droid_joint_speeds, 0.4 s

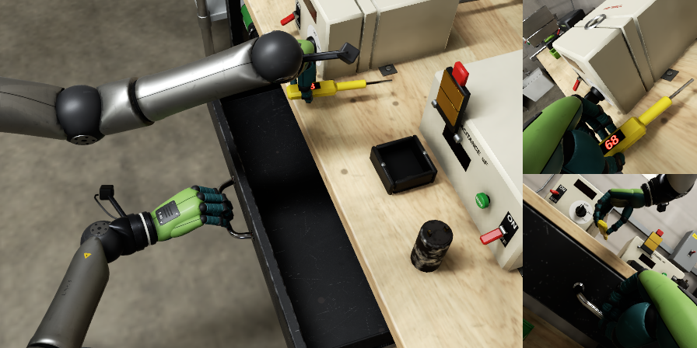R joints 37 -11 -92 61 -50 -58 102, 513 260 803, 65 25 -71, 67 26 70, 6, tips 15 37 124, 20 60 125, 4 57 126, -12 57 122, -28 54 109. L joints 49 15 -10 64 -20 -96 78, 692 417 949, 16 2 -99, -13 -99 -4, 25, tips 15 -26 124, 21 -68 125, 4 -65 125, -13 -62 122, -28 -63 109. Camera 604 -295 1727, -1 56 -83, 100 -5 -4

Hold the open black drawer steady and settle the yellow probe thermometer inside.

[0.00, 0.00, 0.00, 0.00, 0.00, 0.00, 0.00, 1.00, 0.000, 0.000, 0.000, 0.000, 0.000, 0.000, 0.000, 0.000, 0.000, 0.000, 0.000, 0.000, 0.000, 0.000, 0.000, -0.30, 0.21, 0.01, 0.55, 0.41, 0.12, -0.53, 0.89, 0.000, 0.000, 0.000, 0.000, 0.000, 0.000, 0.000, 0.000, 0.000, 0.000, 0.000, 0.000, 0.000, 0.000, 0.000]
